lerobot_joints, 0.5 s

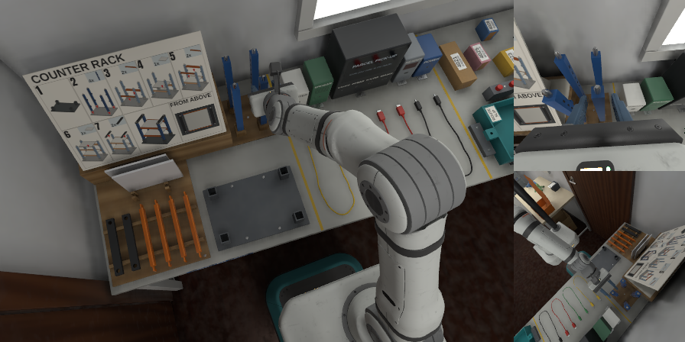R joints -7 25 118 35 -15 153, 681 48 1050, 76 -5 -65, -6 -100 1, 44. Torso joints 553. Camera 206 235 1894, 30 -10 -95, -35 -94 -1
{"j1.pos": -7.5, "j2.pos": 25.2, "j3.pos": 118.1, "j4.pos": 35.3, "j5.pos": -14.9, "j6.pos": 152.5, "grip.pos": 40, "t1.pos": 552.7}

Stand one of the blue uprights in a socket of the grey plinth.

{"j1.pos": -6.9, "j2.pos": 29.3, "j3.pos": 114.7, "j4.pos": 31.1, "j5.pos": -15.4, "j6.pos": 156.6, "grip.pos": 40, "t1.pos": 552.7}
